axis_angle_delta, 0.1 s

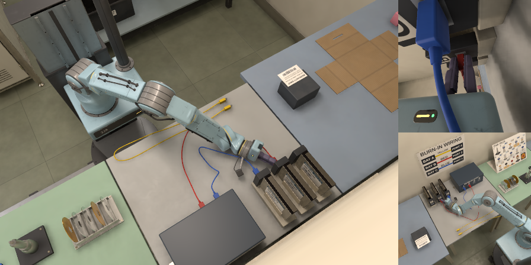R 719 420 911, 88 46 -5, -6 -1 -100, 11. Base. Camera 943 3 1981, -40 22 -89, 54 84 -3

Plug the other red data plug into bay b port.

position: 0.3 -0.2 0.0; rotation: -0.12 0.52 -0.85 0.4; gripper: 2.4
base: 0.0 0.0 0.0
